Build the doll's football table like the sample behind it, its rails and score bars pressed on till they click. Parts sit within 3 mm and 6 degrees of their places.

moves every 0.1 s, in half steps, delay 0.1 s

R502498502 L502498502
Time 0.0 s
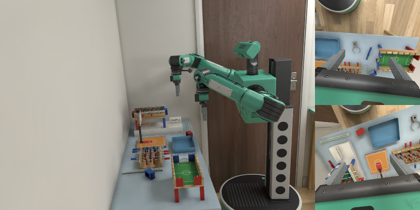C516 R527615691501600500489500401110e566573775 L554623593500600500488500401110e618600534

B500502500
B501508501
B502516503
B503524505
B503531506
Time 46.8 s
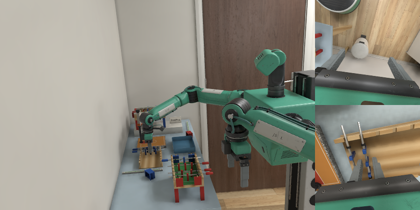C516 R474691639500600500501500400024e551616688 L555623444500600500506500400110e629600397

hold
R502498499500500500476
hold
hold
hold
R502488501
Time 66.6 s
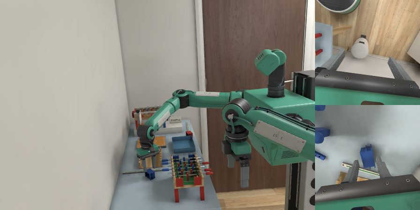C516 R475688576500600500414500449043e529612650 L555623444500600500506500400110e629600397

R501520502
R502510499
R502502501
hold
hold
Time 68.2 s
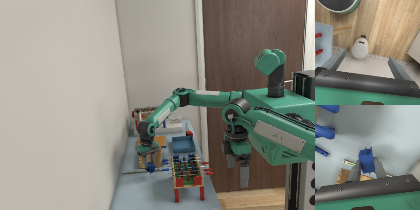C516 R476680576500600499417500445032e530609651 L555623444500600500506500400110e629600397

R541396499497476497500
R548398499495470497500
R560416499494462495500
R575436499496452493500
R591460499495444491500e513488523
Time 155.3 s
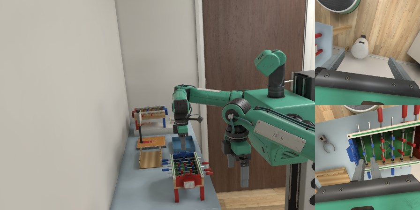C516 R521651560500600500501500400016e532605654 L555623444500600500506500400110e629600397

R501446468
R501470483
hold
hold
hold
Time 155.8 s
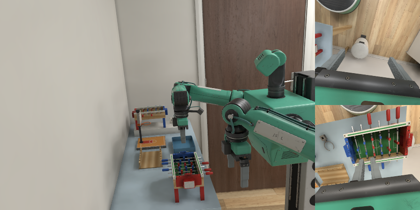C516 R521641554500600500501500400016e530598647 L555623444500600500506500400110e629600397

hold
R502498501
hold
hold
hold
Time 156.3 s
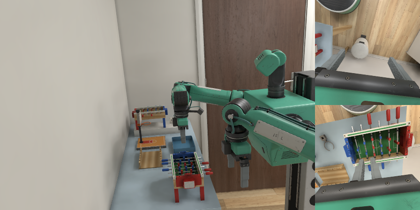C516 R521641554500600500501500400016e530598647 L555623444500600500506500400110e629600397

hold
hold
hold
hold
hold
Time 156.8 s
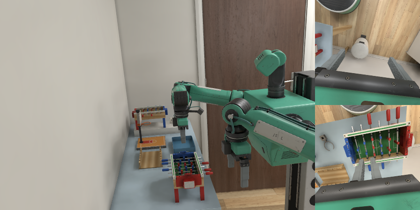C516 R521641554500600500501500400016e530598647 L555623444500600500506500400110e629600397

done
